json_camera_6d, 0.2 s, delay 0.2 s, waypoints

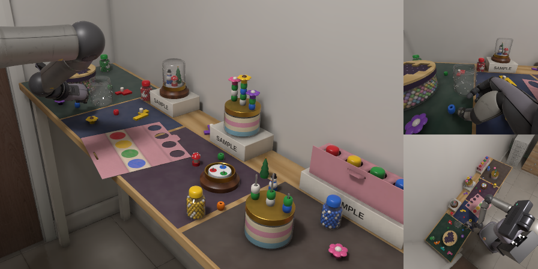R -408 -121 1409, -25 27 93, 94 -16 30, 14, tips 13 21 105, 13 58 105, 6 37 62, -8 34 55. Base. Camera 609, 1 -88 -47
{"arm": {"position": [-0.408, -0.121, 1.409], "rotation": [-0.226, -0.949, 0.218, 0.942, -0.156, 0.298], "gripper": 0.014, "thumb": [0.013, 0.021, 0.105], "index": [0.013, 0.058, 0.105], "middle": [0.006, 0.037, 0.062], "ring": [-0.008, 0.034, 0.055]}, "base": [0.000, 0.000, 0.000]}

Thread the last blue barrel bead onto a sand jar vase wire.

{"arm": {"position": [-0.414, -0.116, 1.425], "rotation": [-0.224, -0.950, 0.216, 0.943, -0.155, 0.295], "gripper": 0.014, "thumb": [0.013, 0.021, 0.105], "index": [0.013, 0.058, 0.105], "middle": [0.005, 0.037, 0.062], "ring": [-0.008, 0.034, 0.054]}, "base": [0.000, 0.000, -0.001]}
